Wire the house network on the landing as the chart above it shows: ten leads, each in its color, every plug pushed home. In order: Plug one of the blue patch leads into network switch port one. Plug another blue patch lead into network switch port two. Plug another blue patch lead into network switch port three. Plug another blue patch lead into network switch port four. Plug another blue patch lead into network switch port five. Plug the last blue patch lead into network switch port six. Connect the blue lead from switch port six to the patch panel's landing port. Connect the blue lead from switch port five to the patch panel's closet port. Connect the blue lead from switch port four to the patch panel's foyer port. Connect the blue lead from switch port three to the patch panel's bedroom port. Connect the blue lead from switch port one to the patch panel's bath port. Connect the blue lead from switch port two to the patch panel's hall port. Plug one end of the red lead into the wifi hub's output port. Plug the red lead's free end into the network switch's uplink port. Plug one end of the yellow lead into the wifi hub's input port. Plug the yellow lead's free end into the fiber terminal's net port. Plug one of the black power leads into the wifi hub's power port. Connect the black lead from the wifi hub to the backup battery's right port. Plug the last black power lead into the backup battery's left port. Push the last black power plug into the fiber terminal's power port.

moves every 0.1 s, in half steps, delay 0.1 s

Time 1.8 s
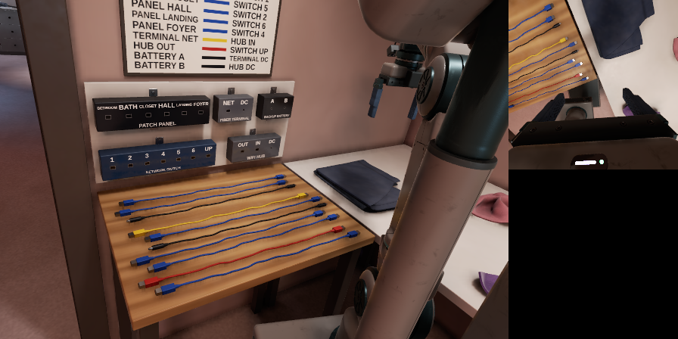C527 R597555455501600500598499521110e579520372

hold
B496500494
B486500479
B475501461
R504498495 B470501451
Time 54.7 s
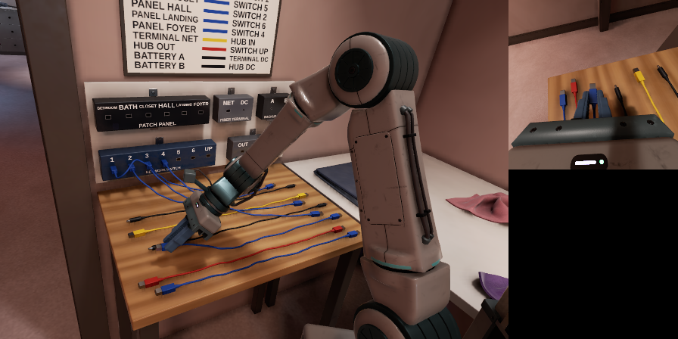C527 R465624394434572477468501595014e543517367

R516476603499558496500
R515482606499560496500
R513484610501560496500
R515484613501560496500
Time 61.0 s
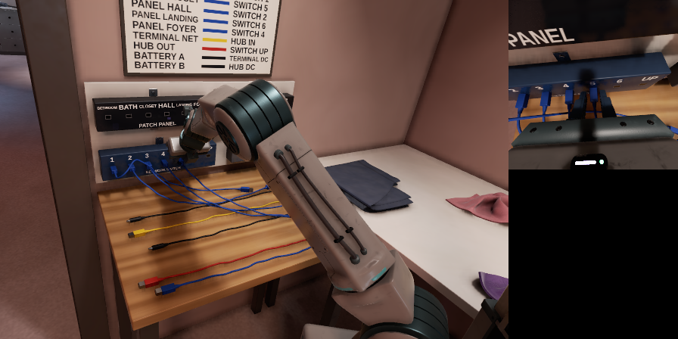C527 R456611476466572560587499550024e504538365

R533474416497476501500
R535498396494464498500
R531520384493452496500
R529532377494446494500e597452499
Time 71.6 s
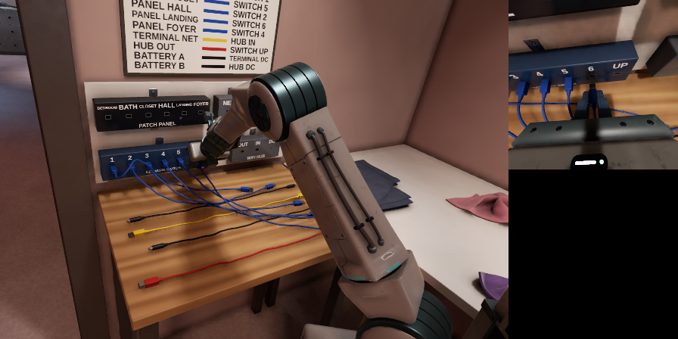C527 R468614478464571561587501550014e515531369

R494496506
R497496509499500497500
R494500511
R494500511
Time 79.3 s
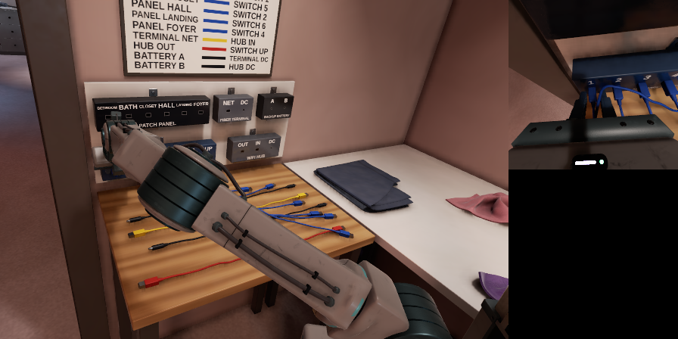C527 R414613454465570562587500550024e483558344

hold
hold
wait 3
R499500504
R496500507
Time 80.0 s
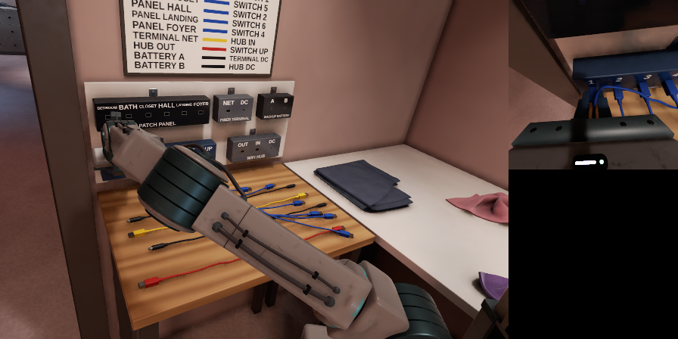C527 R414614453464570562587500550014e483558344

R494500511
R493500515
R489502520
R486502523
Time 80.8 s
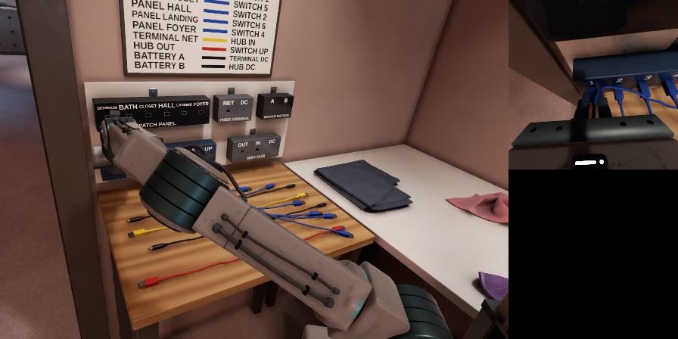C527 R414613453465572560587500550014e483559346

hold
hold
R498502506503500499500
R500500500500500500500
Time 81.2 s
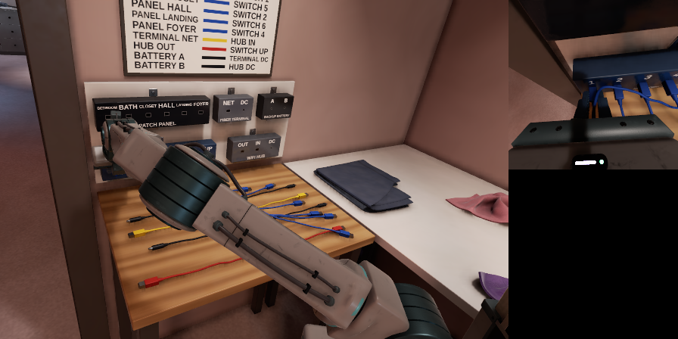C527 R414613453465571560587501550014e483558345

hold
hold
hold
R500500500500500500510
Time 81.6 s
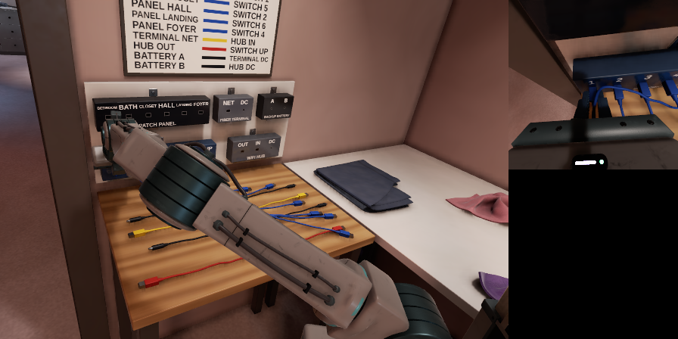C527 R414613453465571560587501550014e483558345

hold
hold
R500500500
R501494496502500501500
R509480486504500501500
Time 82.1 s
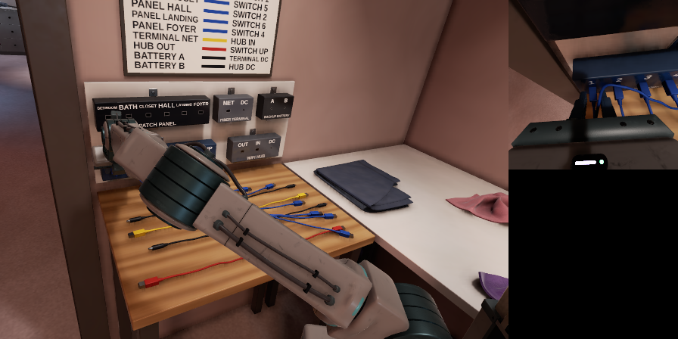C527 R414614453464571560587501550024e483558345

R524468474504502499500
R548462465503508499500
R575470466499518497500
R601488475496530499500
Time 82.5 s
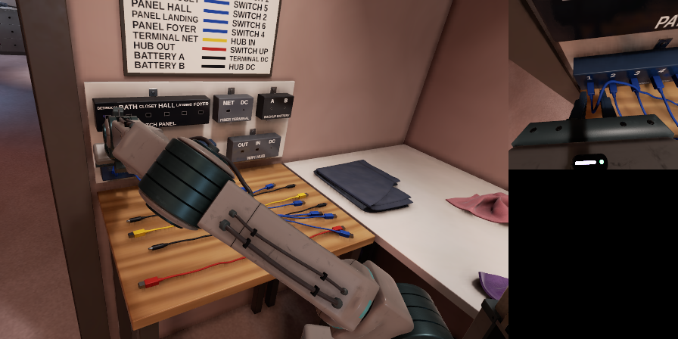C527 R419608449466570563588500548024e485552338

R618506487494538498503e501494441
R627512492494542498500
R629514493494542498500
R629514493494542498500
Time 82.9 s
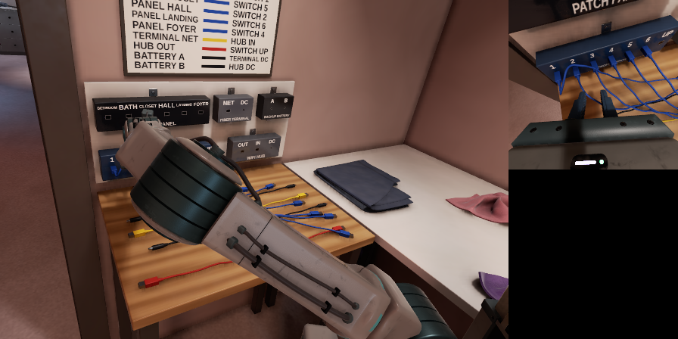C527 R442608445482572567597500526027e487548326

R629514493494542498500
R630514491494544498500e491518476
R630514491494542498500e489520482
R630514491496542499500
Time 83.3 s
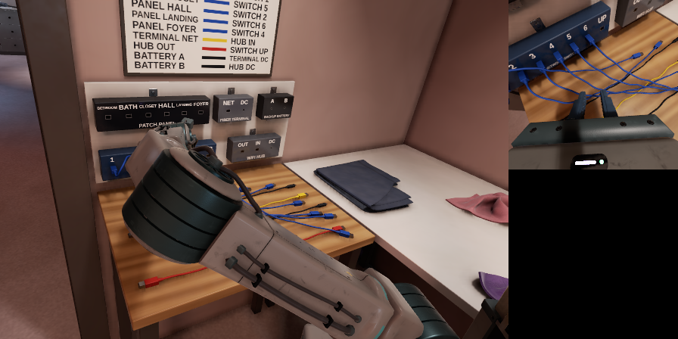C527 R469611443502575566600500496027e487549320

R630514491498542499503
R630514489498542499500
R630514491498542499500e486520510
R630514491500542500500e484524516
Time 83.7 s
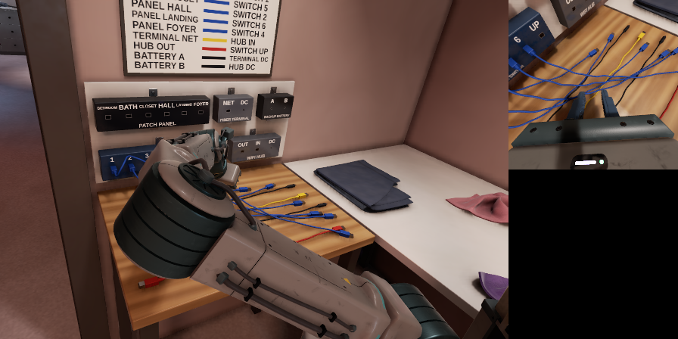C527 R496614441521576561594500467030e485551319

R628514490501540498500e484524522
R628512488503540497500
R627512488503540497500
R627512488503540497500
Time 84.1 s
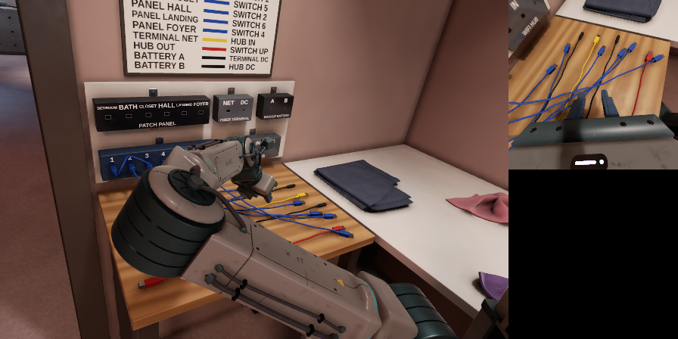C527 R523617439538576553581500441030e482556323

R627514488501540496503
R626514490501540496500e490528566
R621516490503538497500e492532573
R611518491503536497500
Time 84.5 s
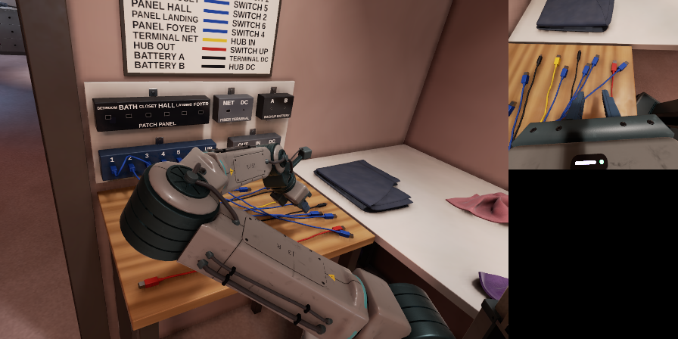C527 R550619437554574540560500420033e480560335

R597524493502536494500
R582532494502536494500
R568538498502534494500
R555542500501532496500
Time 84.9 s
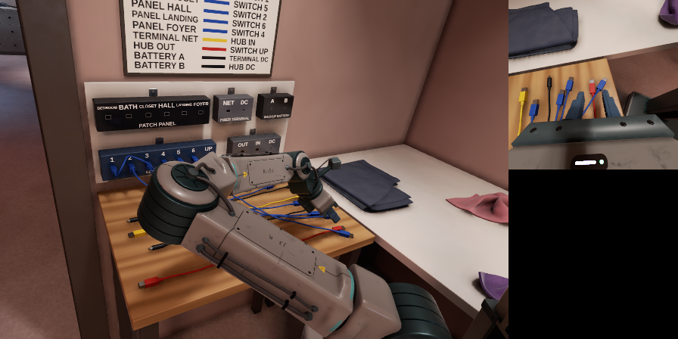C527 R571625436565572526537500407033e480568351

R540540501501528496500
R523528501501518498500
R510514501501508498500
hold
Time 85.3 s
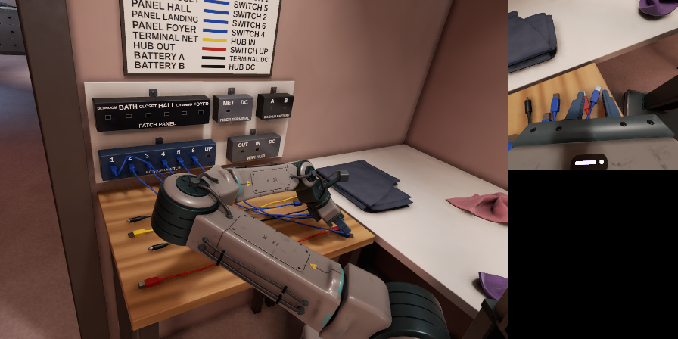C527 R580632436570570513518500402033e480579363

hold
R500500500
hold
R503502499499500502500
R505502497
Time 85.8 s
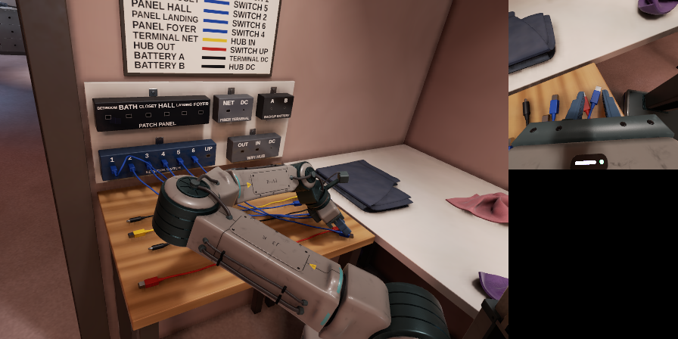C527 R580633436571569513517500402033e480580363

R507504498499500504500
R504508499
R502508501
R500508500
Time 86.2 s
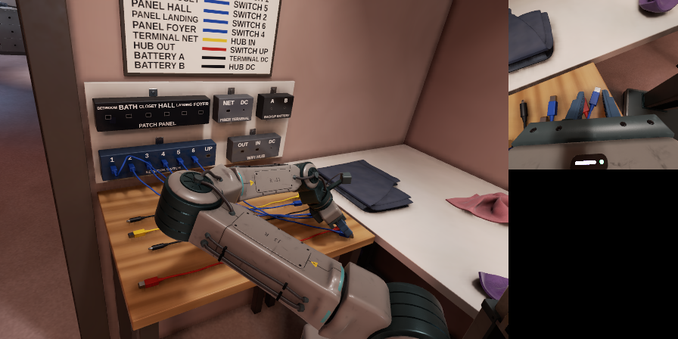C527 R581634436569571512517500402033e481578364

R500510500
R500512500
R500500500
hold
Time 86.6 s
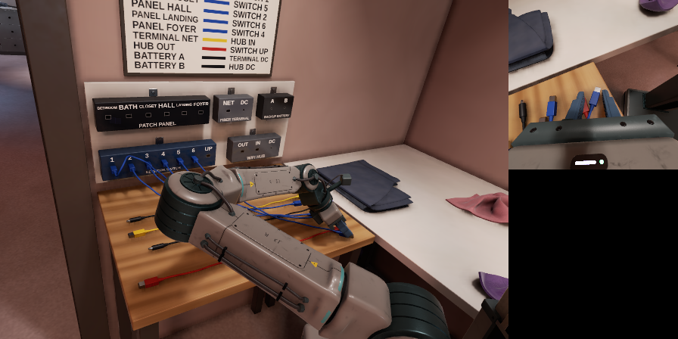C527 R581635436570570513518500402033e481579364

hold
hold
hold
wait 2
R500502500500502500518
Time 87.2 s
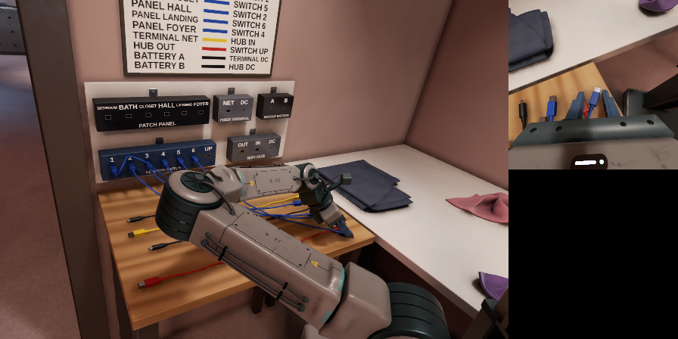C527 R581635436570571512518500402033e481578365

hold
R500502500500500500500
hold
hold
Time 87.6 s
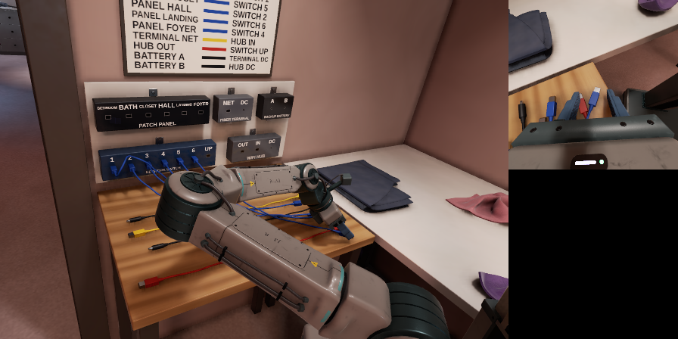C527 R581635436570571512517500401051e481578365

R499496502
R499492502500500500483
R500492500
R500494500
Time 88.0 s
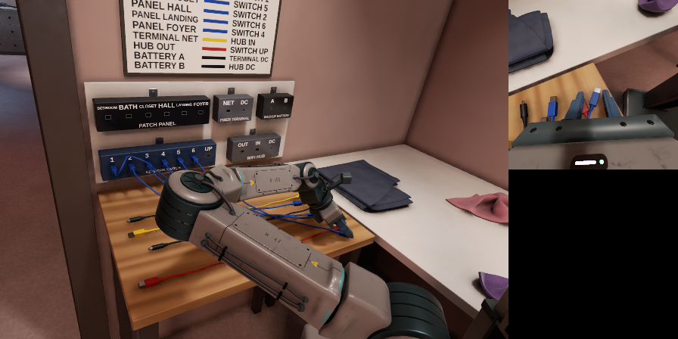C527 R581634436570571512517500401034e481578365

hold
hold
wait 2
R500504500500504500500
R500506500
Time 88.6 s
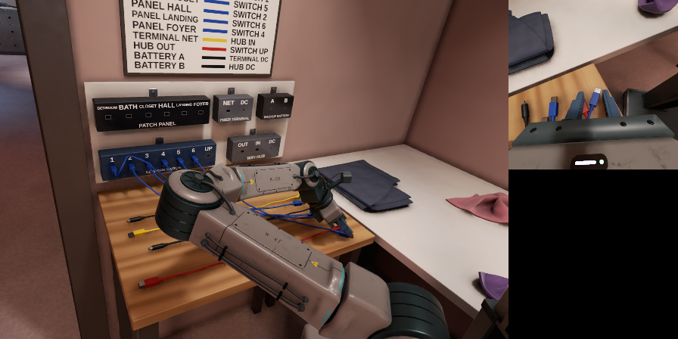C527 R581633436570571512517500401034e481578364

R500510500
R500510500
R500510500
R500514500
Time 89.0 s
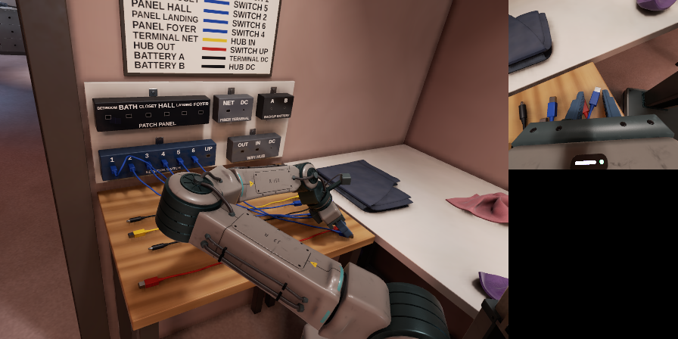C527 R581635436570571511515500401034e481579365

R500500500
hold
hold
hold
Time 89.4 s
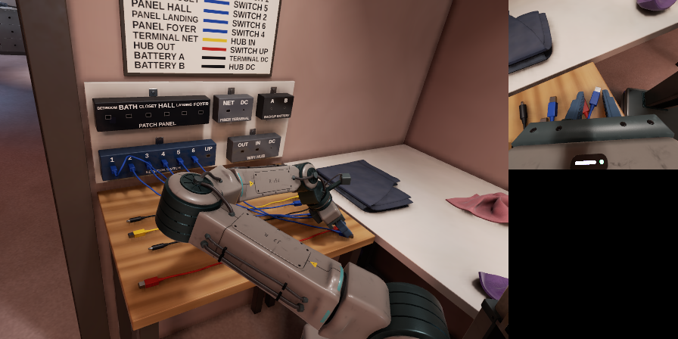C527 R581634436570571511515500401034e481579365

hold
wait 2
R500502500500500500517
hold
hold
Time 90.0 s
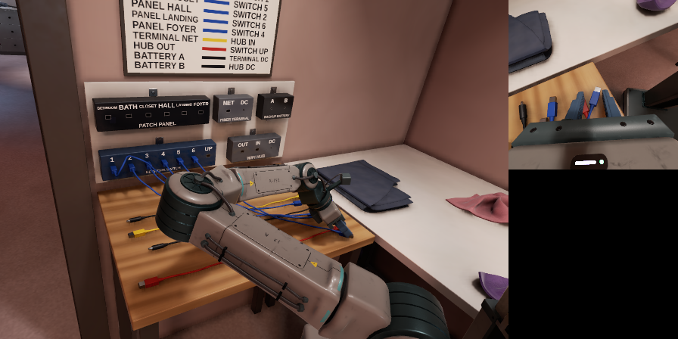C527 R581634436570571511515500401036e481579365

hold
hold
R499498502
R499492502500500500483
R500490500
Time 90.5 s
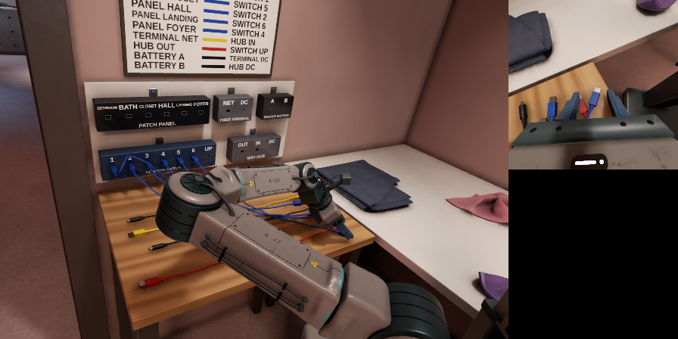C527 R581634436570571511515500401050e481579365

R500490500
hold
R500498500
hold
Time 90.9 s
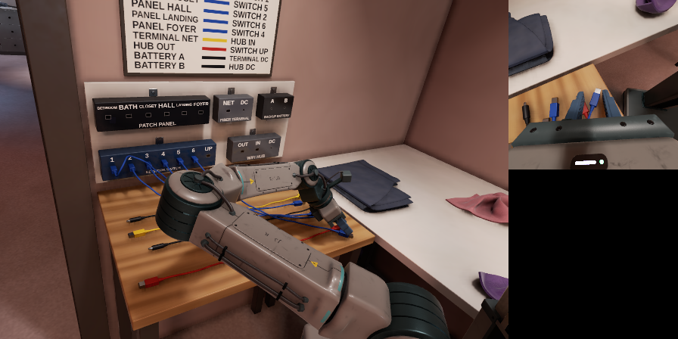C527 R581633436570571511515500401034e481578365

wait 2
R500504500498502499500
R498508499497504501500
R498508499
R500508500
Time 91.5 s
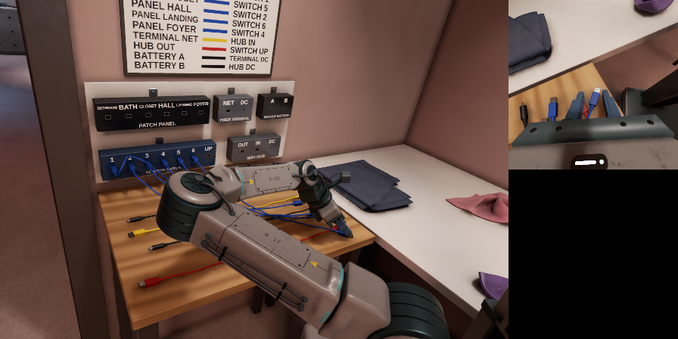C527 R581634436570571509513499401034e481579365

R500510500
R500510500
R500500500
hold
